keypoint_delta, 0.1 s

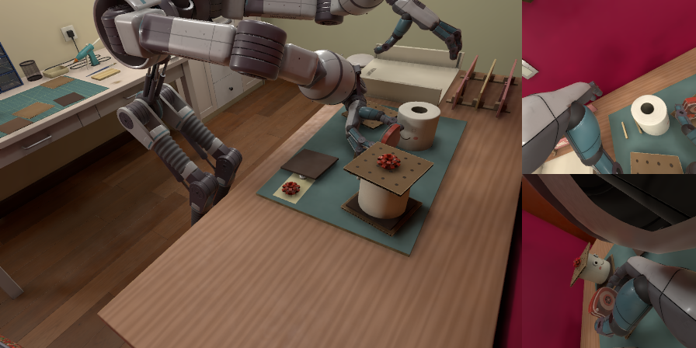R 300 521 786, 64 10 -76, -74 35 -57, 65, tips 25 12 153, 30 99 154, 6 98 154. L 414 374 976, 0 100 0, -88 0 47, 119, tips 21 44 130, 30 -160 130, 6 -160 132. Base. Camera 1396, -6 61 79, 100 9 0

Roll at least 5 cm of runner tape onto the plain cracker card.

R483504486489508491511497508t492520498i500492499m500495499 L501501499499499500499499500t499501500i500501500m500500500 B500500500
